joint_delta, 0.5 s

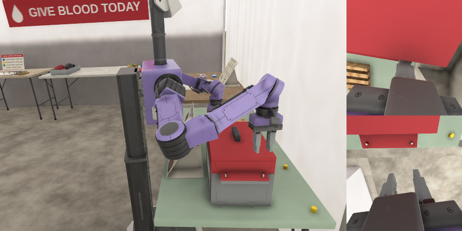R joints 146 107 50 120 -40 -142 -16, 359 -460 318, 0 0 -100, 100 -1 0, 36. L joints 62 25 101 122 -67 -128 37, 329 12 202, 1 0 -100, -98 18 -1, 0. Torso joints 781. Base. Camera -2 -1137 724, 8 93 -36, 99 -10 -5

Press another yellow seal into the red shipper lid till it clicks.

R503493496494501504497500 L484498502491487498493500 T498 B500500500
